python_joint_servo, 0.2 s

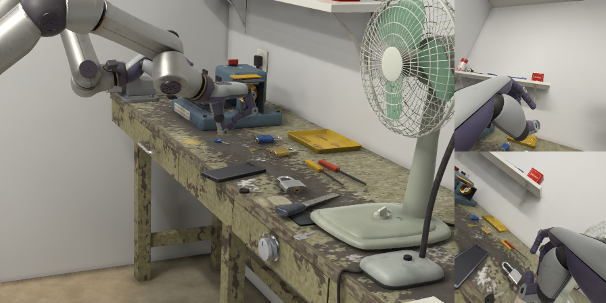R joints -14 46 76 28 1 -51, 730 -64 171, 41 19 -89, 80 40 45, 15, tips 17 25 114, 26 78 114, 6 37 99, -11 31 88. L joints -20 37 124 25 -86 15, 618 161 257, 92 -25 -30, -40 -62 -67, 5, tips 16 -32 136, 24 -71 138, 6 -36 98, -11 -31 88. Camera 415 -1747 608, 16 95 -28, 99 -16 3
right.servo_j([-0.252, 0.807, 1.320, 0.486, 0.024, -0.882])
right.gripper.move(0.015)
right.move_thumb(0.017, 0.025, 0.114)
right.move_index(0.026, 0.078, 0.114)
right.move_middle(0.006, 0.037, 0.099)
right.move_ring(-0.011, 0.031, 0.088)
left.servo_j([-0.341, 0.649, 2.173, 0.441, -1.495, 0.261])
left.gripper.move(0.005)
left.move_thumb(0.016, -0.032, 0.136)
left.move_index(0.024, -0.071, 0.138)
left.move_middle(0.006, -0.036, 0.098)
left.move_ring(-0.011, -0.031, 0.088)

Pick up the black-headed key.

right.servo_j([-0.235, 0.888, 1.188, 0.444, 0.162, -0.978])
right.move_thumb(0.017, 0.026, 0.114)
right.move_middle(0.005, 0.037, 0.098)
left.servo_j([-0.308, 0.689, 2.155, 0.317, -1.535, 0.245])
left.gripper.move(0.006)
left.move_thumb(0.016, -0.031, 0.136)
left.move_middle(0.005, -0.036, 0.098)
left.move_ring(-0.011, -0.030, 0.088)
